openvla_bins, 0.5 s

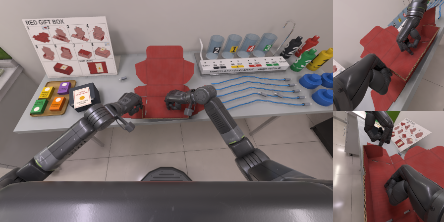R 14 -15 695, -23 50 83, -83 -55 10, 0, tips 21 44 80, 17 46 124, 6 44 75, -10 40 66, -22 39 60. L -125 -16 639, 18 24 95, -47 87 -14, 0, tips 21 -44 80, 17 -48 125, 7 -44 74, -10 -40 66, -22 -39 60. Base. Head 0 58. Camera 1456, 0 -53 -85

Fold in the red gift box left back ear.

128 128 128 128 128 128 0 128 128 128 128 130 129 128 128 128 128 128 128 128 128 128 86 96 157 99 127 95 0 128 128 128 128 128 128 128 128 128 128 128 128 128 128 128 128 128 128 128 128
